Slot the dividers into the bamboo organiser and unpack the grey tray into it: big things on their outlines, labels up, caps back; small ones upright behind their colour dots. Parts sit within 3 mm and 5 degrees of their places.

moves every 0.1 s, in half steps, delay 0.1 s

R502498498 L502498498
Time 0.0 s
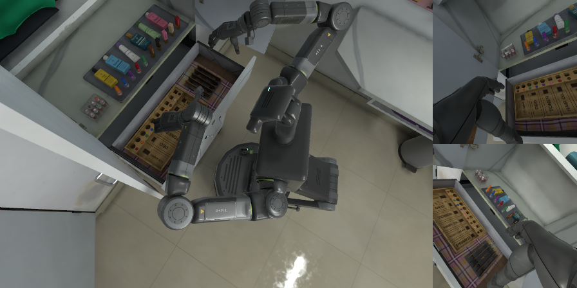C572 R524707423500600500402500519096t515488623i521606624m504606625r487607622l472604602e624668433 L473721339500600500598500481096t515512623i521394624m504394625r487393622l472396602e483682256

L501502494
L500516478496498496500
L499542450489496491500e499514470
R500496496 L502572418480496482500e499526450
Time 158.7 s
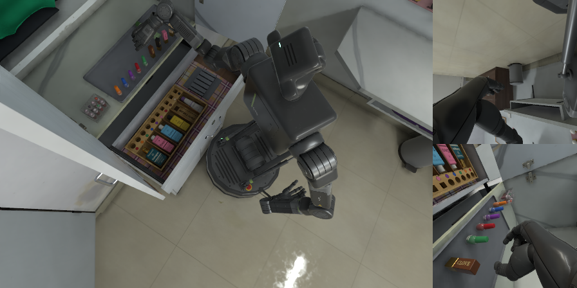C572 R426743452452585521450493414025t515519624i515575625m506543574r490540566l478539559e516744438 L637816294571466562443421521096t515512623i521394624m504394625r487393622l472396602e629746265

hold
hold
R498496498 L500502498
Re496508504 L500510498e501512506
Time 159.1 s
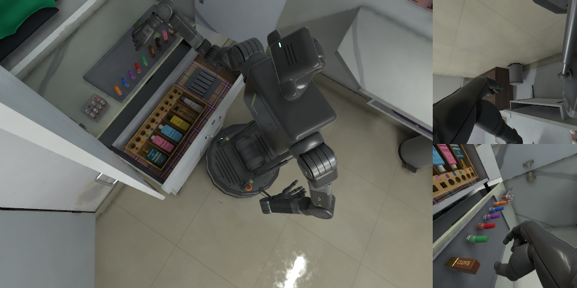C572 R426743452452585521450493414025t515519624i515575625m506543574r490540566l478539559e516744438 L637816294571466562443421521096t515512623i521394624m504394625r487393622l472396602e629746265

R500496498e491516505 L500520500e505524509
Re487524509 L502528500e505532509
Re485524511 L500530500e504534504
Re485526511 L498532500e502536504
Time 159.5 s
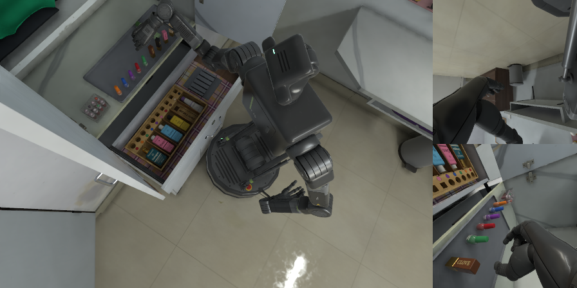C572 R426743452452585521450493414025t515519624i515575625m506543574r490540566l478539559e514746439 L637821294571466562443421521096t515512623i521394624m504394625r487393622l472396602e630750266

R498498498e485524511 L498532498e502536504
R498500498e487520509 L500528498e501530506
Re491514507 L498518498e501522506
R500498498 L498510498e501512506
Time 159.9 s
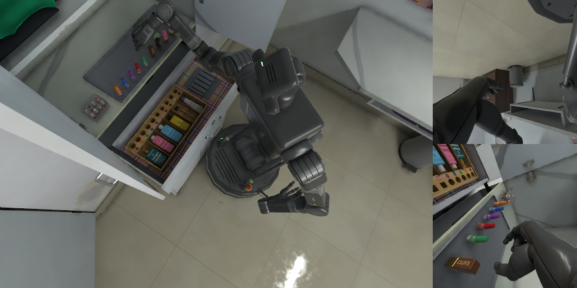C572 R426743452452585521450493414025t515519624i515575625m506543574r490540566l478539559e511752442 L637828294571466562443421521096t515512623i521394624m504394625r487393622l472396602e630758267

Le501504506
hold
hold
hold
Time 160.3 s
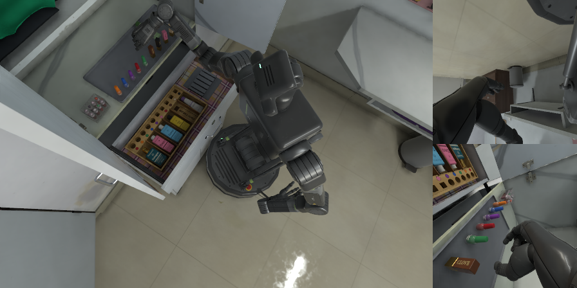C572 R426743452452585521450493414025t515519624i515575625m506543574r490540566l478539559e511752442 L637829294571466562443421521096t515512623i521394624m504394625r487393622l472396602e631759268

hold
B495497500
B484490500
B471482500
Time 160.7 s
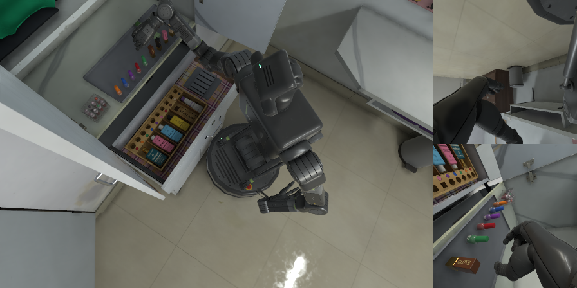C572 R426743453452585522450494414025t515519624i515575625m506543574r490540566l478539559e511752443 L638829295571466562443421521096t515512623i521394624m504394625r487393622l472396602e631759269

L502498504 B461476500
B455472500
B455472500
B459476500
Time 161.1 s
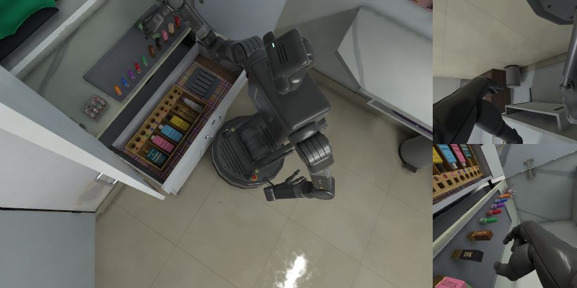C572 R437743472452585521450493414025t515519624i515575625m506543574r490540566l478539559e520752459 L648829314571466562443421521096t515512623i521394624m504394625r487393622l472396602e640759285

B469482500
B482489500
hold
hold
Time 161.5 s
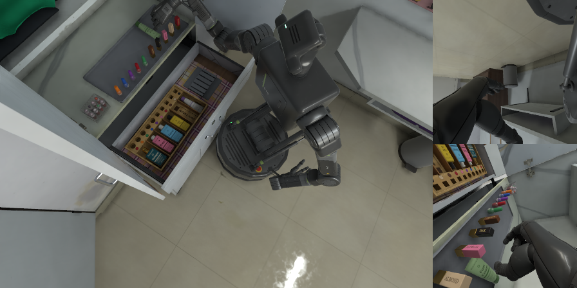C572 R444743483452585521450493414025t515519624i515575625m506543574r490540566l478539559e529752473 L655829325571466562443421522096t515512623i521394624m504394625r487393622l472396602e648759299

hold
hold
hold
hold
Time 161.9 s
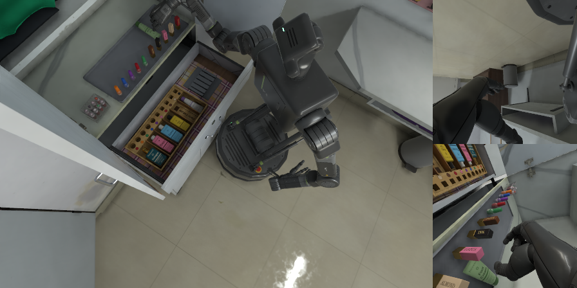C572 R444743483452585521450493414025t515519624i515575625m506543574r490540566l478539559e529752472 L655829325571466562443421521096t515512623i521394624m504394625r487393622l472396602e648759299

hold
hold
R479500512
R459504530498500500500
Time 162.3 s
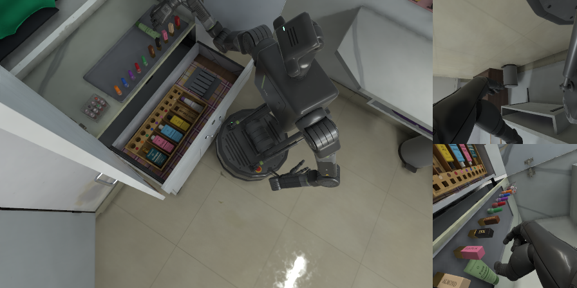C572 R442743484452585521450493414025t515519624i515575625m506543574r490540566l478539559e528751473 L655829325571466562443421521096t515512623i521394624m504394625r487393622l472396602e649759299

R437510546496500500500
R424516555496498500500
R418524558496498500500
R420532556496500500500
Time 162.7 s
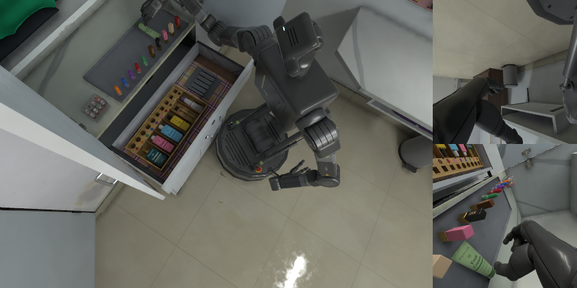C572 R427747494453586517451490414025t515519624i515575625m506543574r490540566l478539559e519742477 L655829325571466562443421521096t515512623i521394624m504394625r487393622l472396602e648759299

R424540555498500500500
R431544549498500502500
R448540537
R465530527500500500500
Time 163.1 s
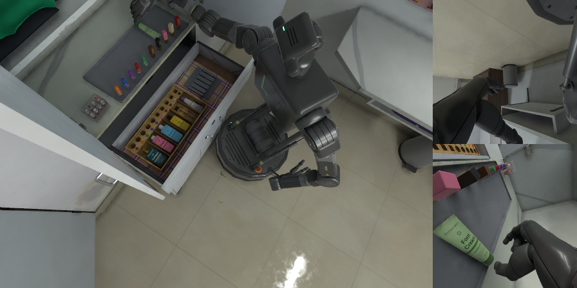C572 R414756504453587515451488414025t515519624i515575625m506543574r490540566l478539559e510731479 L655829325571466562443421521096t515512623i521394624m504394625r487393622l472396602e648759299

R483514512
hold
hold
hold
hold
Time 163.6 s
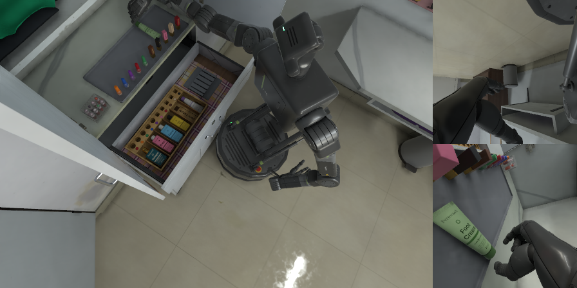C572 R411759506453587515451488414025t515519624i515575625m506543574r490540566l478539559e505725478 L655829325571466562443421521096t515512623i521394624m504394625r487393622l472396602e648759299

hold
R498494498
R498484496e491500493
R498468496e483498484
R500462498e480496482
R502466500500500500500e481494486
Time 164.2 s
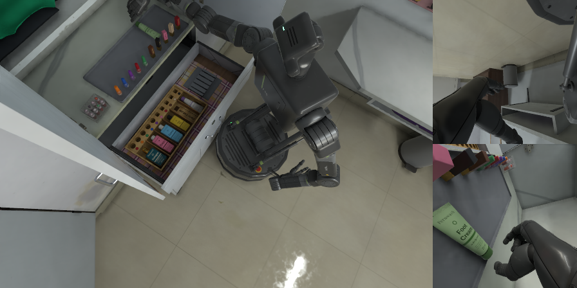C572 R411754506453587515451488414025t515519624i515575625m506543574r490540566l478539559e502724476 L655829325571466562443421521096t515512623i521394624m504394625r487393622l472396602e649759299

R502482498e489496491
R500492498
hold
R500498498
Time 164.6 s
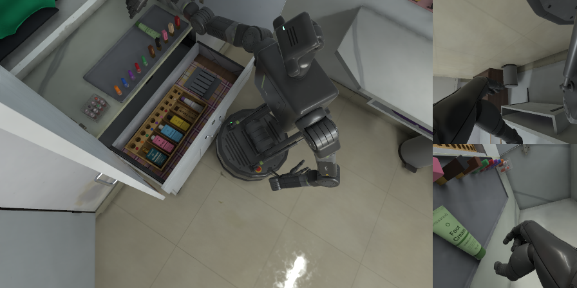C572 R411751506453587515451488414025t515519624i515575625m506543574r490540566l478539559e500724475 L655829325571466562443421521096t515512623i521394624m504394625r487393622l472396602e648759299

hold
R500508498
R502530498
R502548496t500501500i500499500
R500552496t501507499i501493499m500500499l501500499
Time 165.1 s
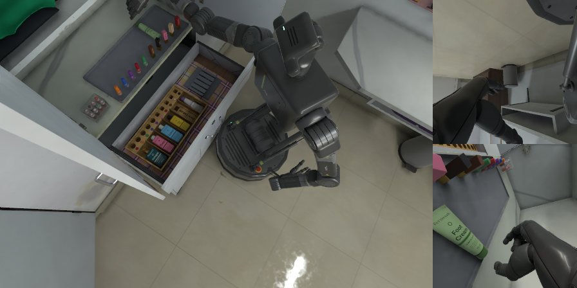C572 R411756506453587515451488414025t515519624i515575625m506543574r490540566l478539559e501726474 L655829325571466562443421521096t515512623i521394624m504394625r487393622l472396602e648759299

R500550496500502500500t500502500i500498500m500501500l501500500
R500546498t500504500i500495500m500501500
R500532498t500512498i501488498m500500498r500501498l500500498
Rt500501500i500498500m500500501r500500501l500500501
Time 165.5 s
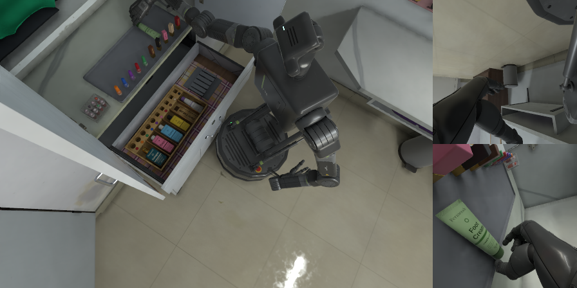C572 R411766506453587515450488414018t515524624i515570625m506544574r490540566l479539559e502728473 L655829325571466562443421521096t515512623i521394624m504394625r487393622l472396602e648759299

Rt499497501i499504501r500500501l500500501
Rt500500501i500499500m500500501
Rt501512498i501487497m500500498r500500498l500500498
R500498498t502523493i503477492m500500497r500500497
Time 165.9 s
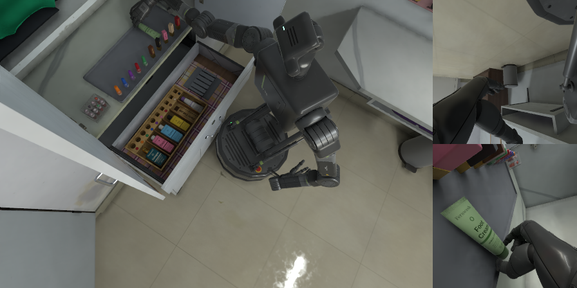C572 R411767506453587515450488414017t515524624i515569626m506544574r490540566l479539560e502728473 L655829325571466562443421521096t515512623i521394624m504394625r487393622l472396602e648759299

Rt500505499i500497499m500500501r499500500l500500501
Rt501513496i502490497m500500499r500500499l500500499
Rt502521493i503482494m500500497r500500497l500500497
Rt501513497i502488497r500500497l501500497
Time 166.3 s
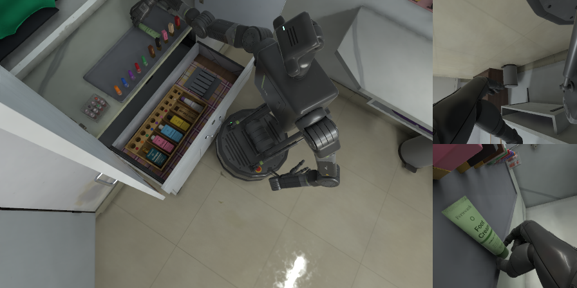C572 R411767506453587515450488414011t515529624i516566625m506544572r490540564l479539558e502728473 L655829325571466562443421521096t515512623i521394624m504394625r487393622l472396602e648759299

Rt501509498i501491498m500500497r500500497l501501498
Rm500500497r500500497l501501498
Rm500500497l500501498
Rm500500497r500501497l500500498
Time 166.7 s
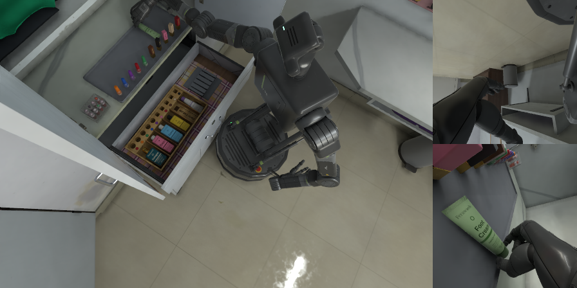C572 R411767506453587515450488414011t515529624i516566625m506544567r490540560l479540554e502728473 L655829325571466562443421521096t515512623i521394624m504394625r487393622l472396602e648759299

hold
Rt500509498m500500497r500501498l500501498
hold
R500496498
Rm500501499r499501499l500501499
hold
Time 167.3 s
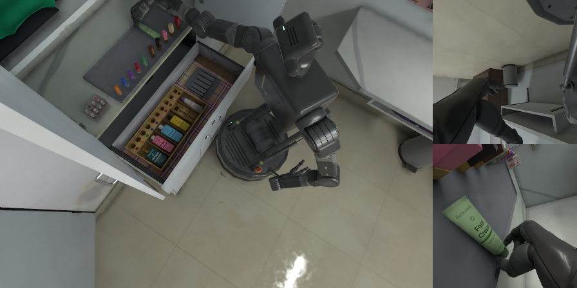C572 R411767506453587515450488414011t515528624i516566625m507544563r490541557l478541552e502728473 L655829325571466562443421521096t515512623i521394624m504394625r487393622l472396602e648759299

hold
R500472498
R502444496
R503416488
R506402479t501511497i501489497r500501499
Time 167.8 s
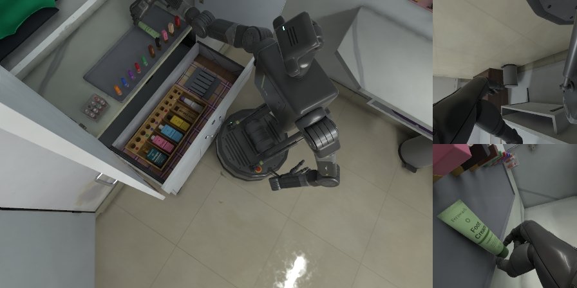C572 R411762506453587515450488414012t515528624i516566625m506545563r490542556l478542551e502728474 L655829325571466562443421521096t515512623i521394624m504394625r487393622l472396602e648759299

R507396471502498500500t502514496i502487496
R508396463t502516495i502485495
R513410447t502519494i502483494
R519428430500498498500t503521493i503481493e494520479
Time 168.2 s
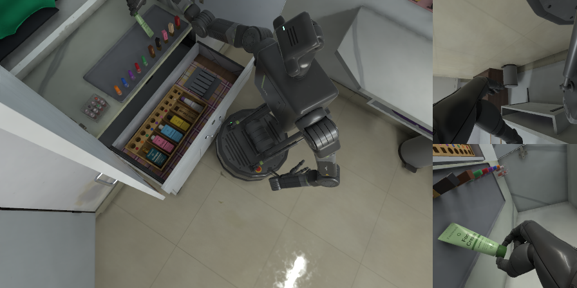C572 R413738500453587516451489414011t515529624i516565624m506545563r490543556l478542551e501728473 L655829325571466562443421521096t515512623i521394624m504394625r487393622l472396602e648759299

R523460410502498498500t503523492i503479492e497542466
R526484398502498500500
R529498392502496500500t503523492i503478492
R529498394502496498500
